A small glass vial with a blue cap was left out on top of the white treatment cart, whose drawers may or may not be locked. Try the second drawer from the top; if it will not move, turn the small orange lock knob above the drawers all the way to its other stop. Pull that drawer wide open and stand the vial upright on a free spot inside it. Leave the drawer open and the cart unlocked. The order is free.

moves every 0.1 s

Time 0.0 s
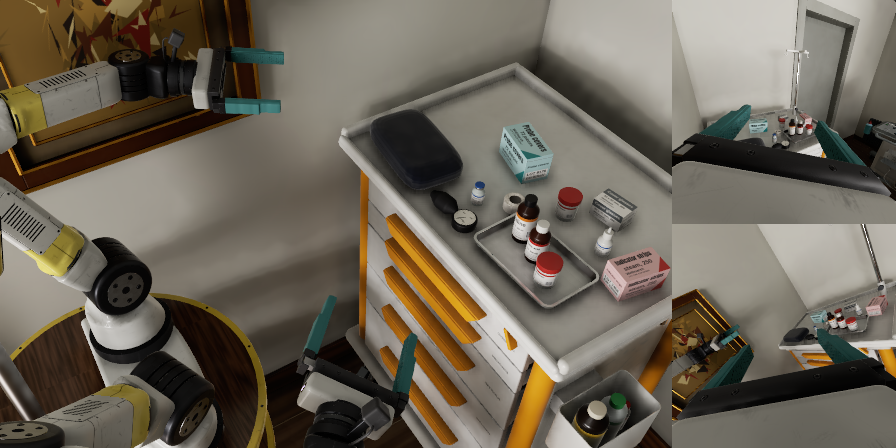C546 R511695393524507597590536475110e408693337 L474686519600507501500518402110e347676453

R499499500500500500460 L499500500500500500460
R500504502499501498460 L500504499499501500460
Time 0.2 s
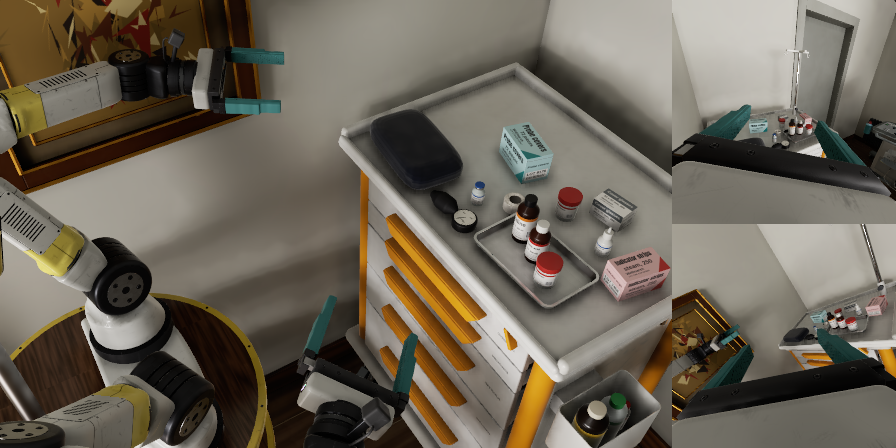C546 R512695393524507597590536475110e408693337 L474686518600507501500518402110e347676453

R503512504498502496460 L503511496496503500460
R508522507497504493500 L507522493493505499500
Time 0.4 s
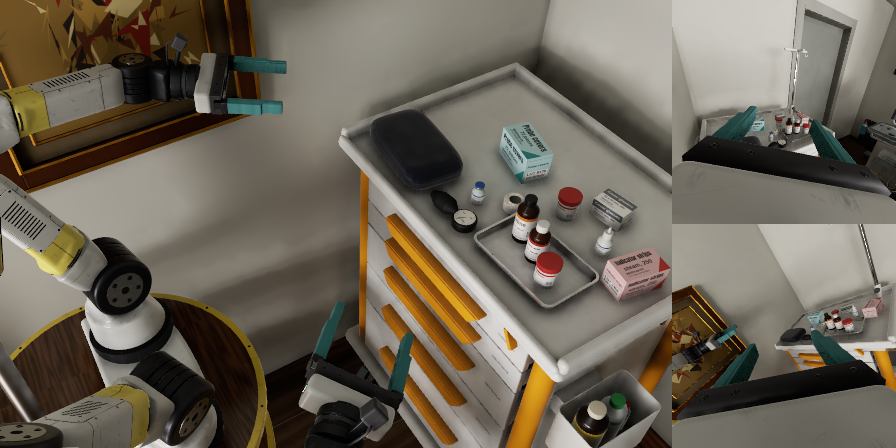C546 R513699394527507596591532472081e407694337 L475689517600507498497514401081e347676454

R513533511495506490460 L511533489490508499469
R517541514494507488460 L513541487487510500500
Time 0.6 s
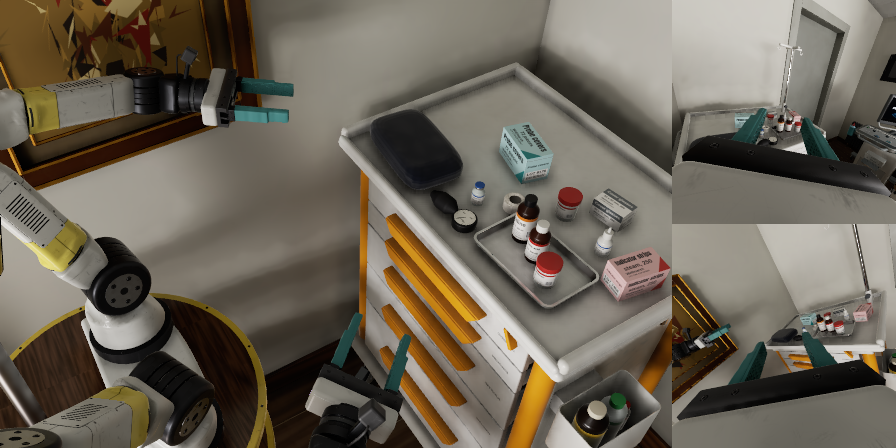C546 R516707397532508594592523467052e407695336 L478698515599506491491506401060e349674459

R520545515493508487464e501514486 L514545486486510500500
R521546516493509486500e504517483 L515547486485510501500
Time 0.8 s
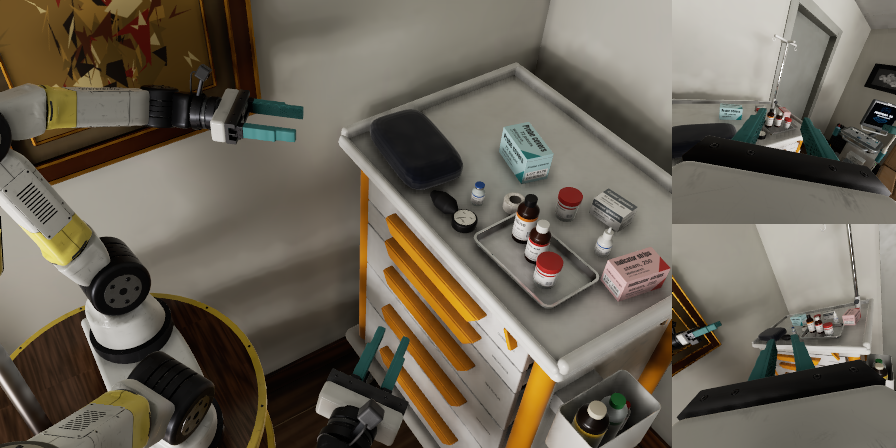C546 R521717400538509592591512461026e408698333 L482708512598504483483494402060e354672465

R522545517493509487500e508518482 L515547487484510501500
R523544518493510488500e513522479 L514547490484509501500
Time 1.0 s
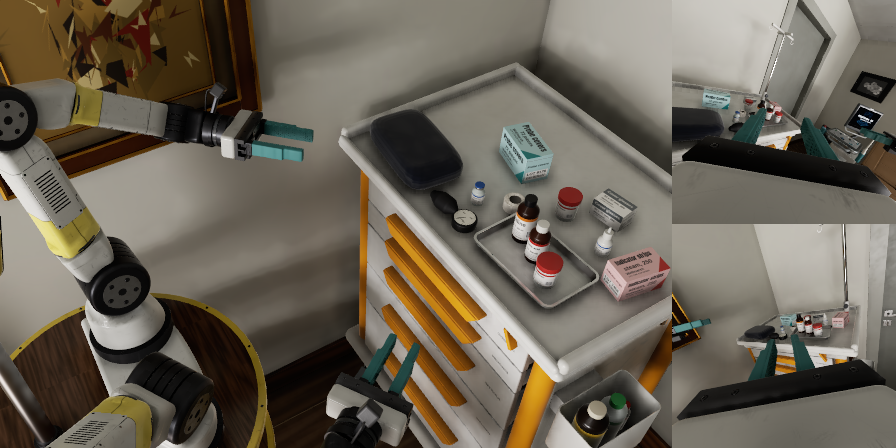C546 R526727404545509589589501455026e410702328 L485718509597502475476482405060e363669474

R524543519493510489500e519529474 L515547491484508502500
R525541519493510489500 L515547492484508502500
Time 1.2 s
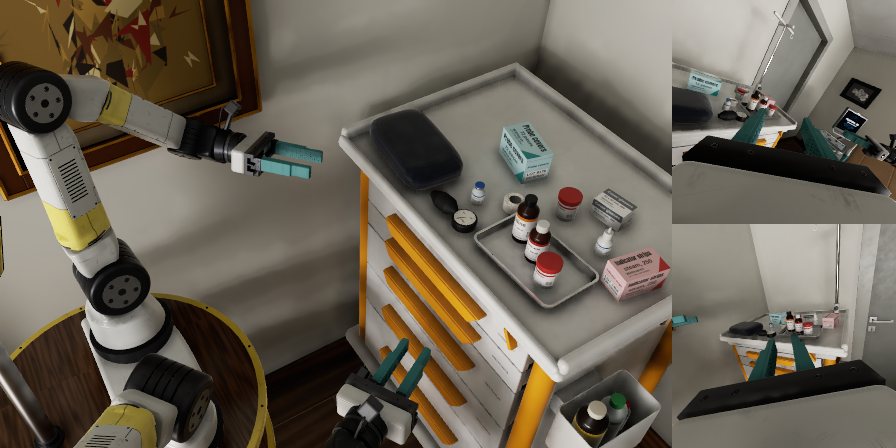C546 R532736409552509585585491449026e415709322 L489729507595500470471470409060e374668483

R526541520493510490500 L515547493483507502500
R526540521494510491500 L515546495483506503500
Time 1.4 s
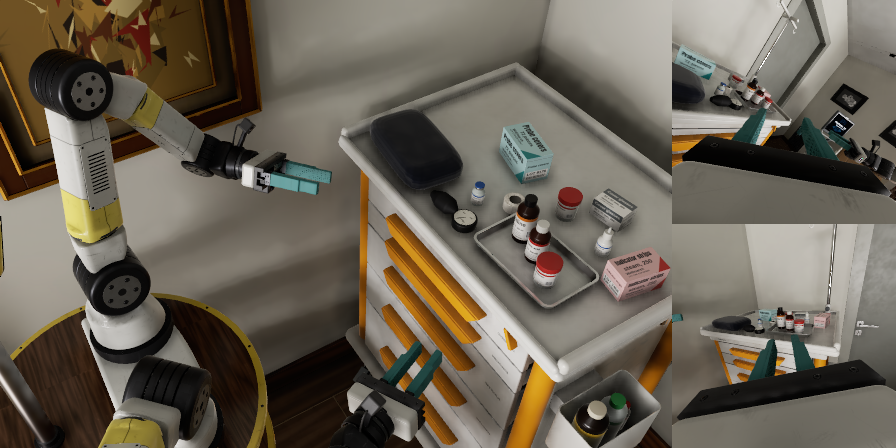C546 R538746413559508581580482443026e422720315 L493740506594497465467458415060e389669493

R526539521494510492500 L516546498483505503500
R526539522494510493500 L516546500483504504500
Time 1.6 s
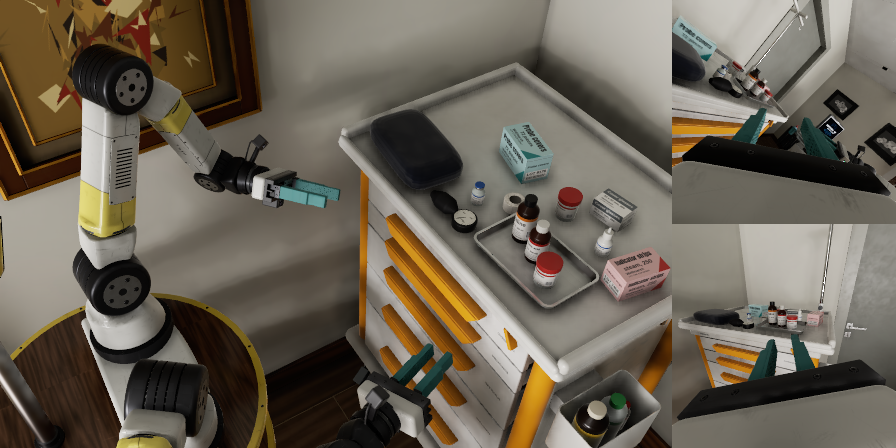C546 R544754418565507576575475439026e432739308 L497750506592494462465447423060e403673503

R527538524494509493500e557595493 L517546501483503504500
R526534522495509494500e552567504 L516542502484502504500
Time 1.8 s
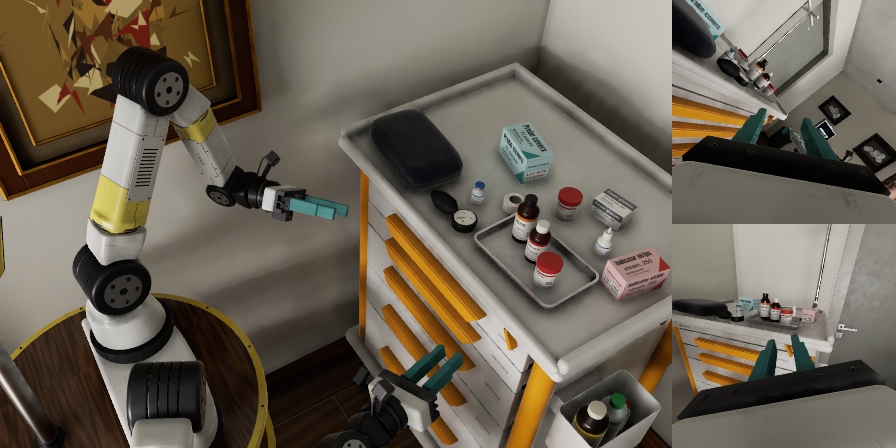C546 R550763424570507572570469435026e445760306 L501760506592492461465436431060e416680511

R523530520496508495500e543530509 L514536503486501504500
R520526518496508495500e539510511 L511533504487501504500
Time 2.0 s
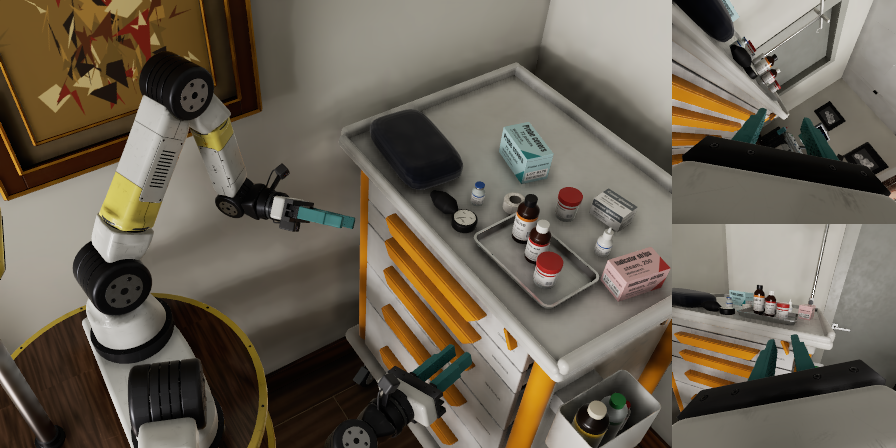C546 R555769428574506567564464432026e454768308 L504768507592490462467428439060e425687518

R522529519496509494500e544505515 L513537506486500505500
R525533522496509494500e551506520 L517542507484499506500
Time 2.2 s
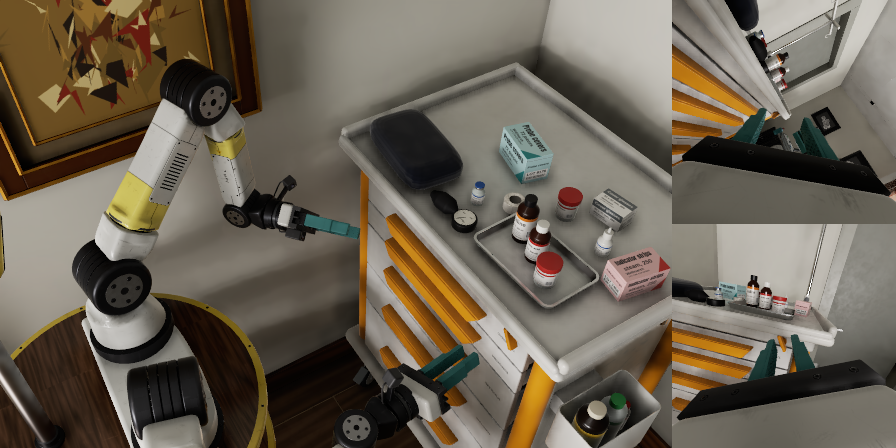C546 R560776433578504562558459429026e463770311 L507776509592489463470421447060e432695523

R525532523495509493500e552506525 L519544508483499507500
R522530522495509493500e550504527 L518545509484499508500
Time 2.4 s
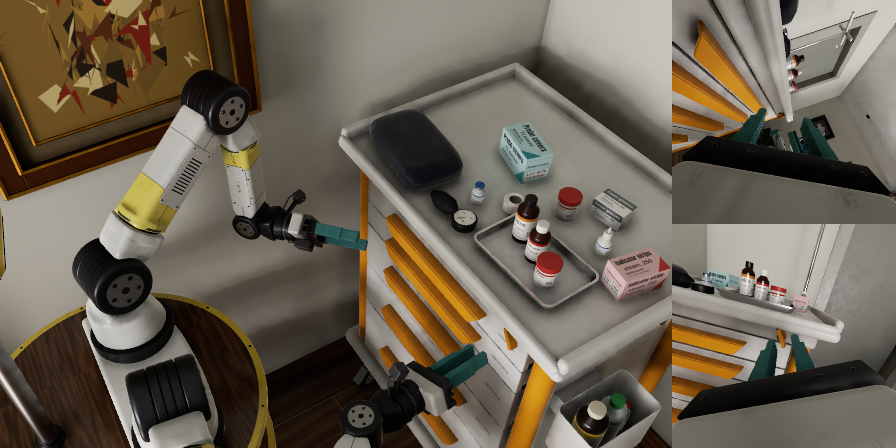C546 R566784438583502556551454427026e474772317 L512787510593489464474413458060e439704528

R517524517497507495500e540502524 L517545510485498509500
R511516511498505497500e527501518 L517545510484497509500
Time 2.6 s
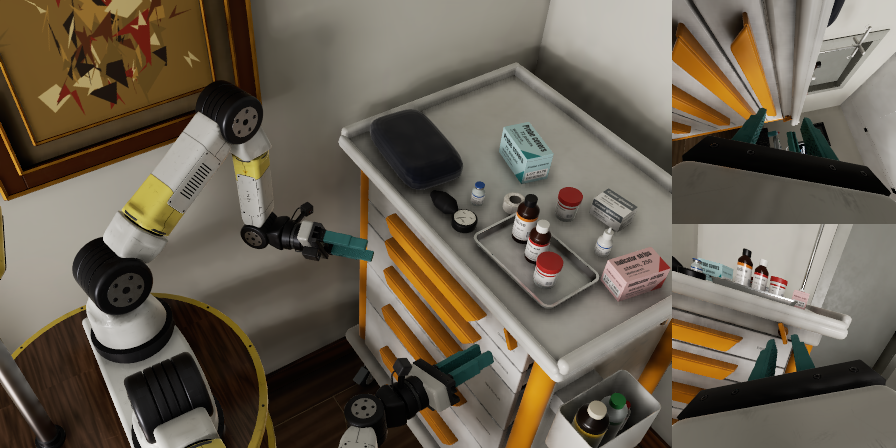C546 R570789441585500553546451426026e483772322 L516797513594491467480407469060e444713532

R505507506e515500511 L517545510484497509500
R501502502499501500500e507499505 L517545511485497510500
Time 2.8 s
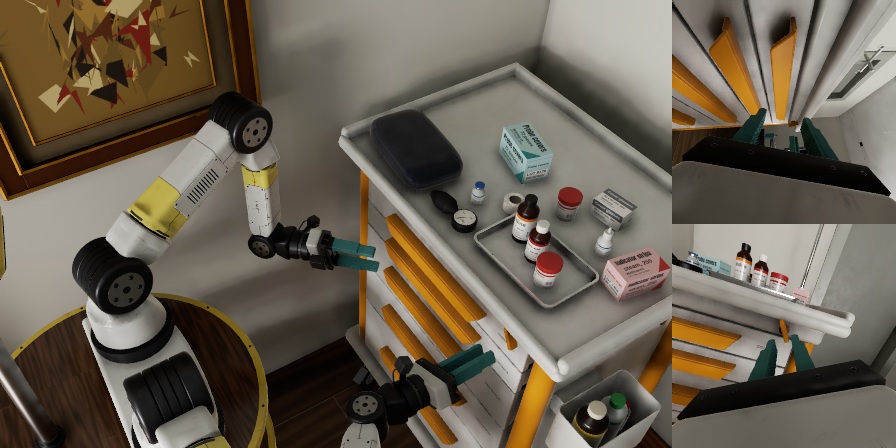C546 R571790442586500551544450425026e486773325 L520807515595493470487403481060e448722535

L516543511486497510500
L514540509487497509500
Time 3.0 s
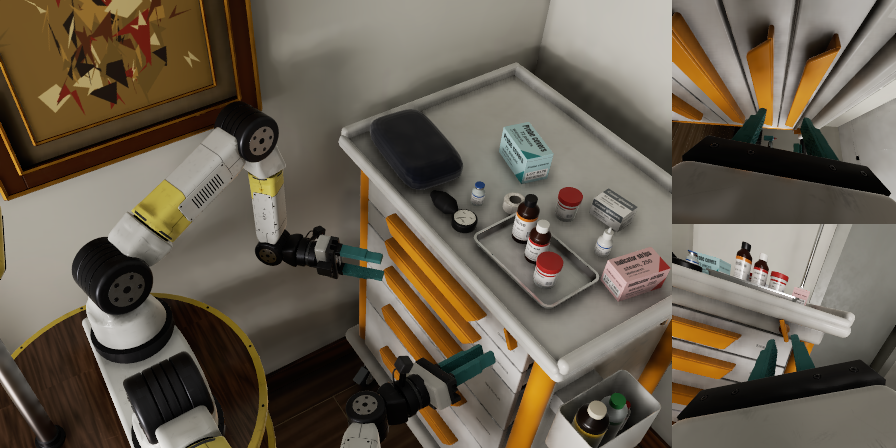C546 R571790442586500551544450426026e486772325 L524816517596497472494401491060e450729537

L511531507490497507500
L507520505494498505500
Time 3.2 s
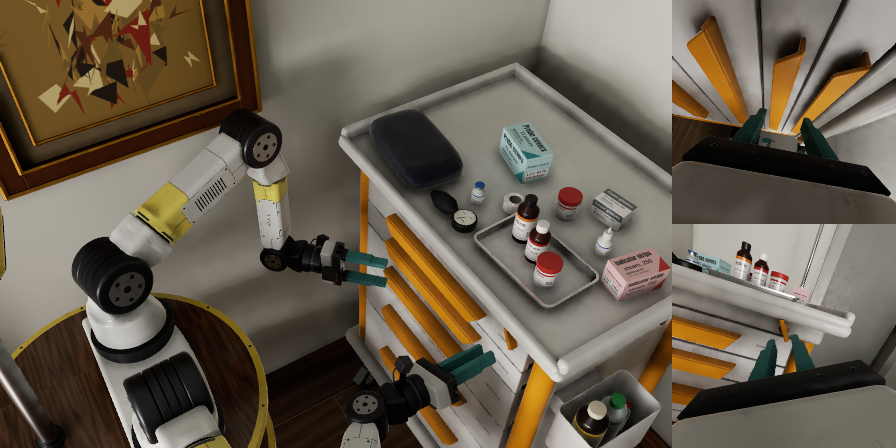C546 R571790442586500551544450426026e486772325 L526823519597499474498400498060e451735538

L503510502497499503500
hold
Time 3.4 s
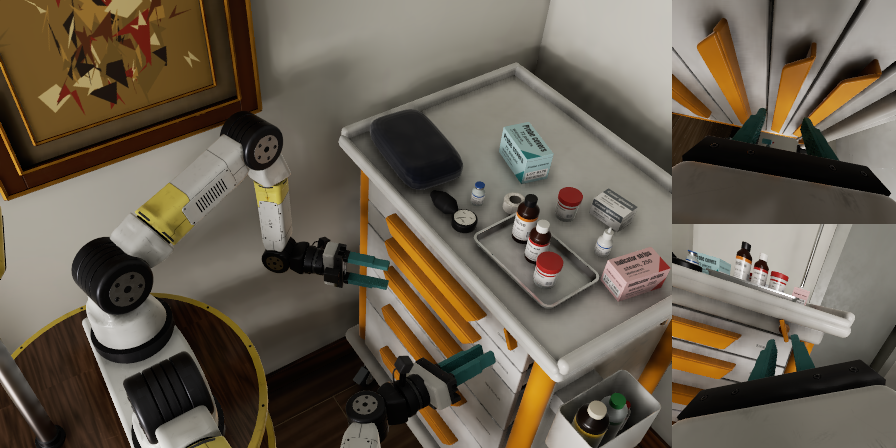C546 R571790442586500551544450426026e486772325 L527824519597500474500400500060e452737539

hold
hold
hold
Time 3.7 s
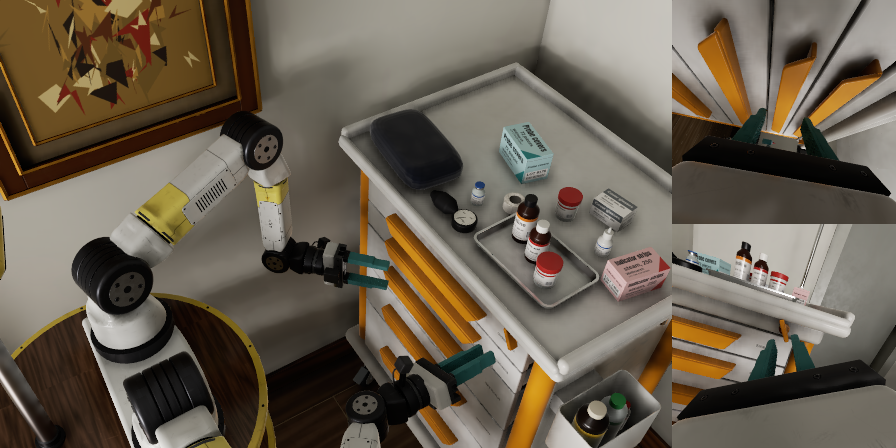C546 R571790442586500551544450426026e486772325 L527824519597500474500400500060e452737539

hold
R498499501 L498499500
R498498501
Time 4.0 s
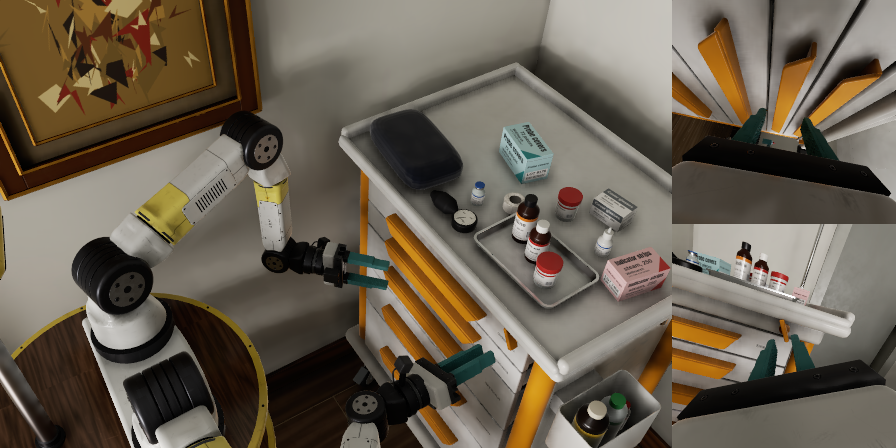C546 R570790442586500551544450426026e486772325 L527824519597500474500400500060e452737539

L498499501
hold
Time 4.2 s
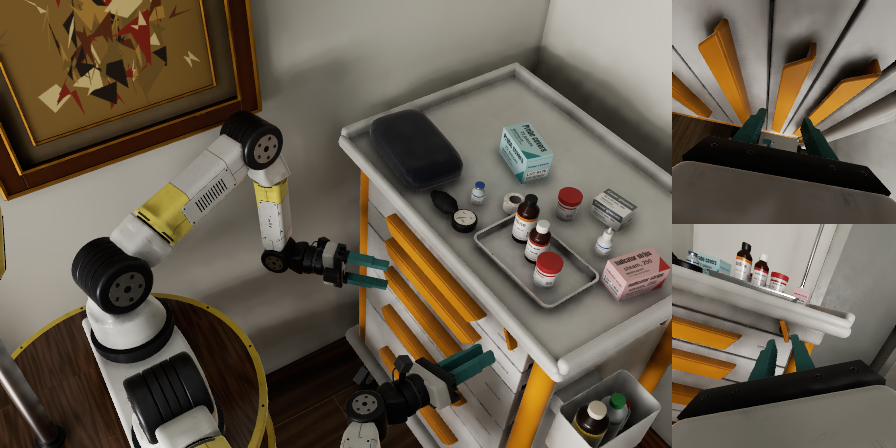C546 R570790442586500551544450426026e486772325 L526824519597500474500400500060e452737539

hold
L506499498
